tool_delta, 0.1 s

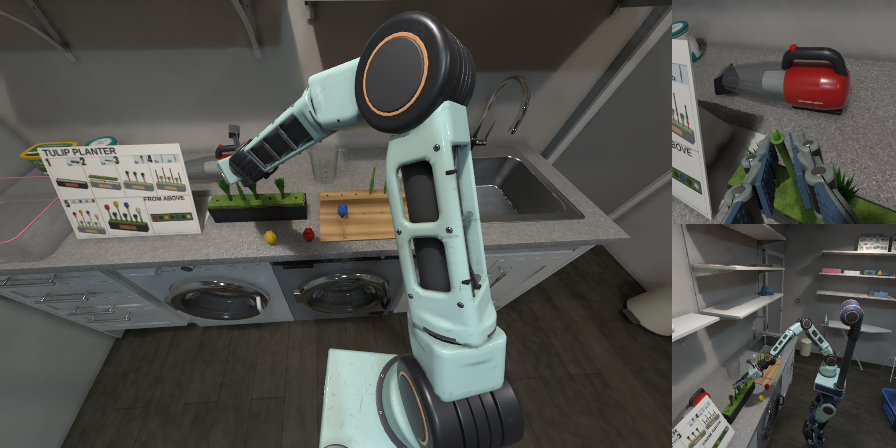R -320 438 583, -53 56 64, 77 0 64, 16. Base. Camera 651, 0 77 64, 100 0 0

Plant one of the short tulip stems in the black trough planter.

R500500494500500500500 B500500500
